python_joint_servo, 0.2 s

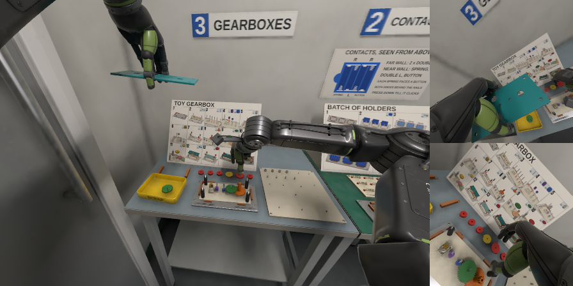R joints 117 65 -109 117 66 -78 73, 487 -313 83, 2 -2 -100, 95 -32 2, 50, tips 15 14 124, 24 79 125, 6 79 125, -10 41 66, -22 39 59. L joints 131 -10 -80 28 98 -91 20, 525 -85 394, -1 0 -100, -90 43 1, 76, tips 15 -3 125, 21 -95 126, 4 -93 125, -12 -93 121, -28 -101 104. Torso joints 259. Base. Camera 104 -41 446, 79 -37 -50, -42 -91 0
right.servo_j([2.047, 1.141, -1.903, 2.048, 1.151, -1.363, 1.267])
right.gripper.move(0.050)
right.move_thumb(0.015, 0.014, 0.124)
right.move_index(0.024, 0.079, 0.125)
right.move_middle(0.006, 0.079, 0.125)
right.move_ring(-0.010, 0.041, 0.066)
right.move_little(-0.022, 0.039, 0.059)
left.servo_j([2.295, -0.183, -1.404, 0.494, 1.709, -1.584, 0.342])
left.gripper.move(0.076)
left.move_thumb(0.015, -0.003, 0.125)
left.move_index(0.021, -0.095, 0.126)
left.move_middle(0.004, -0.093, 0.125)
left.move_ring(-0.012, -0.093, 0.121)
left.move_little(-0.028, -0.101, 0.104)
torso.move(0.259)
base.move(0.000, 0.000, 0.000)

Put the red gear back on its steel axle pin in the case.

right.servo_j([2.010, 1.143, -1.913, 1.968, 1.116, -1.326, 1.236])
right.move_middle(0.006, 0.080, 0.125)
right.move_ring(-0.010, 0.041, 0.065)
right.move_little(-0.021, 0.039, 0.059)
left.servo_j([2.295, -0.182, -1.403, 0.495, 1.709, -1.585, 0.343])
left.gripper.move(0.061)
left.move_thumb(0.015, -0.016, 0.126)
left.move_index(0.021, -0.085, 0.128)
left.move_ring(-0.012, -0.090, 0.122)
left.move_little(-0.028, -0.099, 0.106)
